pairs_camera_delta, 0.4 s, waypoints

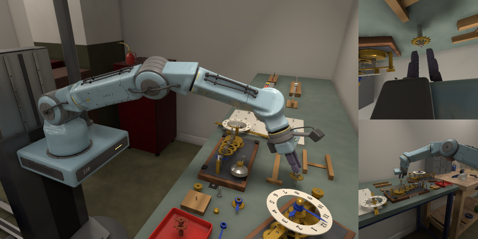R 330 135 654, 43 90 5, 58 -32 75, 16. Base. Camera 461, 0 -91 -41

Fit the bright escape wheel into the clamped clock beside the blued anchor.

position x=+5 y=+15 z=+7 rotation rx=+0.1 ry=+0.1 rz=+0.1
